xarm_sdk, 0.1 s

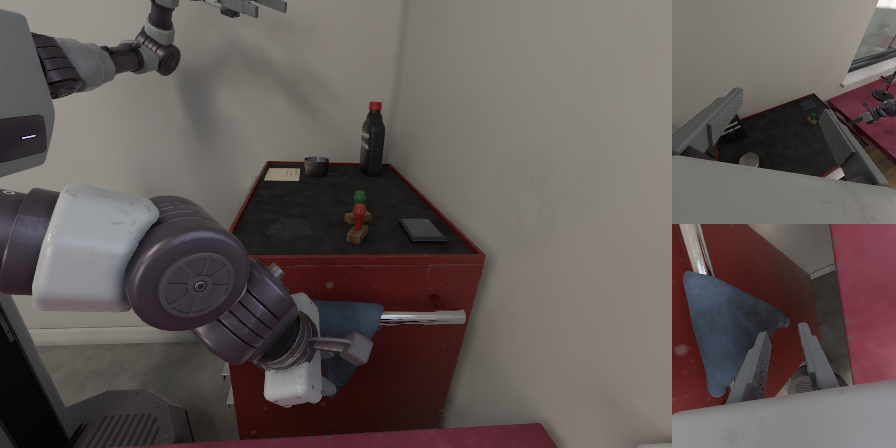R 649 -237 856, 38 38 -84, 2 -91 -41, 36. L 525 325 1385, 86 -42 -29, -49 -83 -26, 104. Camera 621 -544 1227, 9 91 -41, 100 -8 4
right.set_servo_cartesian([649.3, -237.1, 855.5, -154.2, -20.8, -8.8])
right.set_gripper_position(296)
left.set_servo_cartesian([524.6, 325.2, 1385.5, -138.4, -67.1, -70.0])
left.set_gripper_position(850)

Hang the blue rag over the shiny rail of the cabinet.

right.set_servo_cartesian([632.9, -247.9, 895.0, -162.1, -23.8, -2.8])
left.set_servo_cartesian([525.0, 325.6, 1385.2, -138.4, -67.1, -70.1])
